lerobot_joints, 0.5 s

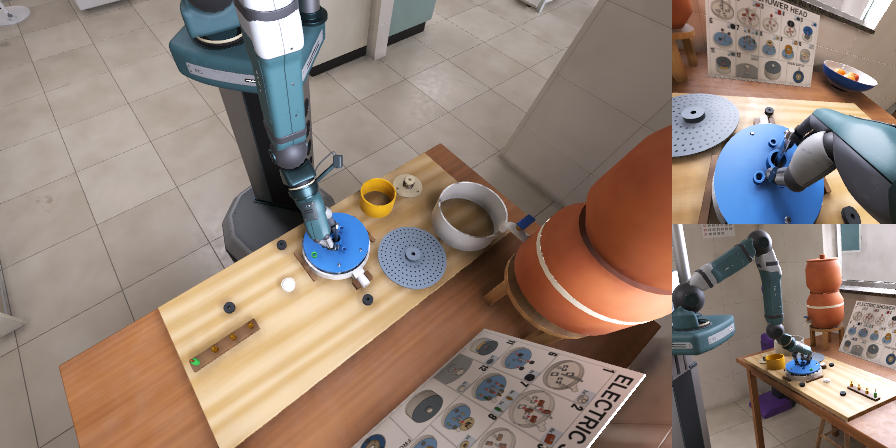R joints -44 54 127 -42 39, 374 345 75, -14 38 -91, 97 23 -6, 15, tips 15 25 124, 15 65 125, 6 45 63. Torso joints 728. Base. Camera 732 419 748, -51 -10 -86, -23 97 2
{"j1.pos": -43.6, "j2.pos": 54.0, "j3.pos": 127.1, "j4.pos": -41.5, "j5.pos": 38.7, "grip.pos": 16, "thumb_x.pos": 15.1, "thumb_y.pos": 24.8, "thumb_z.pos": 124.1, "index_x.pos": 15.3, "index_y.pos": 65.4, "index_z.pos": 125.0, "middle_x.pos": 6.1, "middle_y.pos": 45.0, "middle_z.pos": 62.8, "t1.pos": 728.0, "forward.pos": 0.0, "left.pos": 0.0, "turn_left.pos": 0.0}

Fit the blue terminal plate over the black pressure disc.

{"j1.pos": -43.6, "j2.pos": 54.5, "j3.pos": 126.9, "j4.pos": -41.7, "j5.pos": 38.7, "grip.pos": 0, "thumb_x.pos": 17.5, "thumb_y.pos": 45.5, "thumb_z.pos": 118.2, "index_x.pos": 17.8, "index_y.pos": 48.5, "index_z.pos": 119.7, "middle_x.pos": 6.0, "middle_y.pos": 44.3, "middle_z.pos": 62.7, "t1.pos": 728.1, "forward.pos": 0.0, "left.pos": 0.0, "turn_left.pos": 0.0}
